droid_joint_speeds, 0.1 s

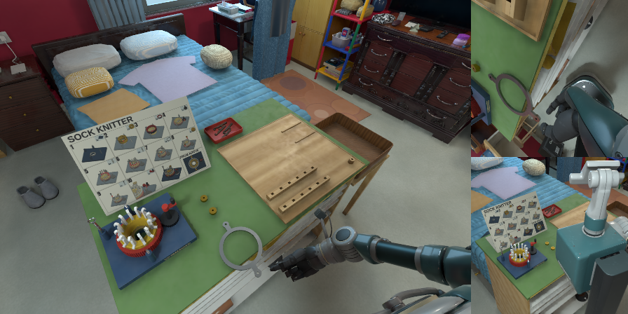R joints -4 65 -47 86 136 -41 39, 301 -221 13, -1 100 -7, 26 -6 -96, 9, tips 15 29 124, 15 64 126, 7 43 74, -10 40 66, -21 39 59. Torso joints 805. Base. Head -20 47. Camera 126 -33 746, 64 -23 -73, -34 -94 0

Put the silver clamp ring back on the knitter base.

[0.05, -0.06, -0.04, 0.02, -0.05, 0.08, 0.09, 0.90, 0.000, 0.000, 0.000, 0.000, 0.000, 0.000, 0.000, 0.000, 0.000, 0.000, 0.000, 0.000, 0.000, 0.000, 0.000, 0.000, 0.000, 0.000, 0.00, 0.00, 0.00]
